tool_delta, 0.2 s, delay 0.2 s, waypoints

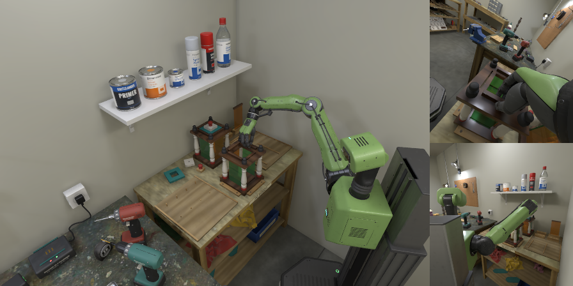R 143 845 1148, 5 99 -14, -68 -6 -73, 7, tips 15 36 124, 24 57 125, 6 57 126, -10 37 59. Base. Camera 1067, -3 58 81, 100 5 0

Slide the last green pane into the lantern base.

R500500501500500500493t502516494i499493497m500494498r500500500 B500500500
